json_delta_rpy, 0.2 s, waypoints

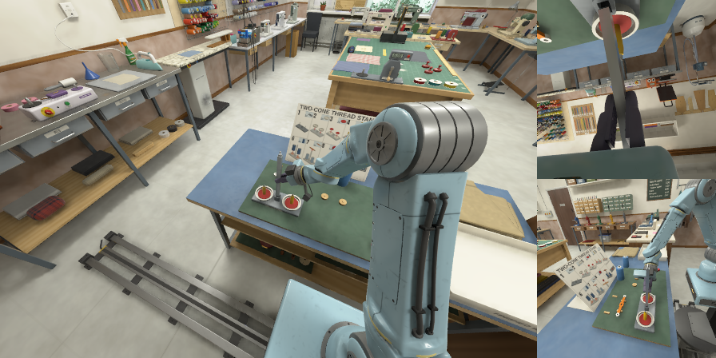R 453 361 163, 0 82 -57, -100 -1 -1, 11. Base. Head 23 48. Camera 13 216 675, 62 26 -74, 39 -92 0

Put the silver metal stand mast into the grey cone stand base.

{"arm": {"position": {"x": -0.1, "y": 0.0, "z": -6.0}, "rotation": {"roll": 0.1, "pitch": -0.2, "yaw": -0.2}, "grip": 0.00}, "base": {"forward": 0.0, "left": 0.1, "turn_left": 0.0}}
